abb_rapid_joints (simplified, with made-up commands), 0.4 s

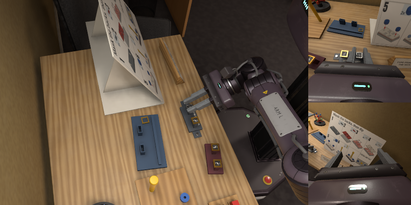R joints -27 65 54 140 -57 -2 -110, 467 -262 1169, 80 44 -41, 58 -73 36, 110. L joints 73 40 -120 129 4 -95 -65, 432 106 907, 82 16 -55, 19 -98 0, 22. Torso joints 738. Base. Camera 626 519 1607, -11 -52 -85, -99 9 7
T_ROB_R: MoveAbsJ [-26.9,64.6,54.1,140.0,-57.0,-2.0,-109.6], v10, fine, tool0;
T_ROB_R: g_MoveTo 110.0;
T_ROB_L: MoveAbsJ [73.4,40.1,-120.3,129.2,4.5,-94.8,-65.2], v10, fine, tool0;
T_ROB_L: g_MoveTo 21.6;
Set_torso [737.7];
Set_base [0.0,0.0,0.0];

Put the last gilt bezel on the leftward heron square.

T_ROB_L: MoveAbsJ [72.3,41.8,-117.3,130.7,4.8,-95.1,-68.3], v40, fine, tool0;
Set_base [0.0,0.1,0.0];
